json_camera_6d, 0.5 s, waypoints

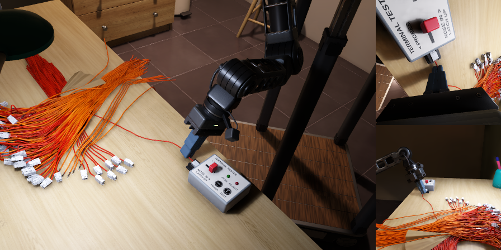R 0 65 910, -48 75 44, -70 -3 -71, 1. Camera 697, 10 -72 -69
{"arm": {"position": [0.000, 0.065, 0.910], "rotation": [0.525, 0.657, -0.541, -0.700, -0.028, -0.714], "gripper": 0.001}}

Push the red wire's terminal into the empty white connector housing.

{"arm": {"position": [0.002, 0.066, 0.908], "rotation": [0.540, 0.650, -0.534, -0.695, -0.013, -0.719], "gripper": 0.000}}
